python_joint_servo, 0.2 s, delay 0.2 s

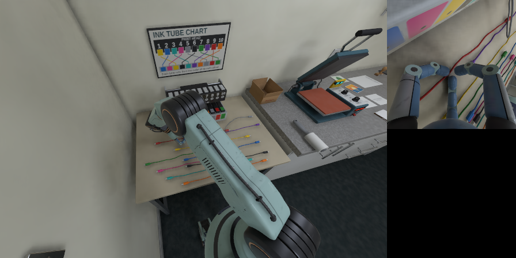R joints -26 58 77 140 -65 22, 528 118 857, 1 -61 -79, -87 -40 30, 13, tips 0 -13 132, 13 7 133, -12 9 132. Torso joints 310. Base. Head -14 52. Camera 42 191 1556, 60 -15 -78, -25 -97 0
arm.servo_j([-0.462, 1.015, 1.346, 2.444, -1.138, 0.387])
arm.gripper.move(0.013)
arm.move_thumb(0.000, -0.013, 0.132)
arm.move_index(0.013, 0.007, 0.133)
arm.move_middle(-0.012, 0.009, 0.132)
torso.move(0.310)
base.move(0.000, 0.000, 0.000)
head.move(-0.251, 0.899)

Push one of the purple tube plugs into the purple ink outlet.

arm.servo_j([-0.461, 1.025, 1.340, 2.440, -1.142, 0.386])
arm.gripper.move(0.000)
arm.move_thumb(0.000, -0.006, 0.133)
arm.move_index(0.005, 0.004, 0.133)
arm.move_middle(-0.006, 0.004, 0.133)
